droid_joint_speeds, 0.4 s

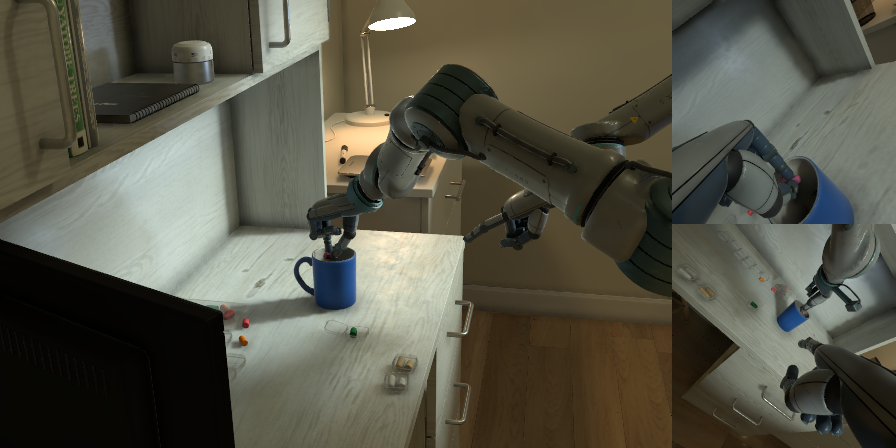R joints 125 26 51 113 61 42 -138, 514 17 869, 10 -12 -99, 73 69 -1, 0, tips 25 79 94, 27 140 92, 5 29 74, -8 26 69, -19 28 65. L joints 115 22 30 70 -91 -48 104, 741 267 851, 16 9 -98, -86 -49 -18, 0, tips 15 -38 122, 17 -52 120, 7 -33 70, -8 -29 64, -17 -31 57. Torso joints 732. Camera -447 855 1390, 84 -42 -35, -46 -89 -3

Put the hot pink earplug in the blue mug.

[0.00, 0.00, 0.00, 0.00, 0.00, 0.00, 0.00, 1.00, 0.000, 0.000, 0.000, 0.000, 0.000, 0.000, 0.000, 0.000, 0.000, 0.000, 0.000, 0.000, 0.000, 0.000, 0.000, -0.03, -0.01, -0.02, 0.00, -0.03, 0.03, 0.04, 0.99, 0.000, 0.000, 0.000, 0.000, 0.000, 0.000, 0.000, 0.000, 0.000, 0.000, 0.000, 0.000, 0.000, 0.000, 0.000, 0.000]
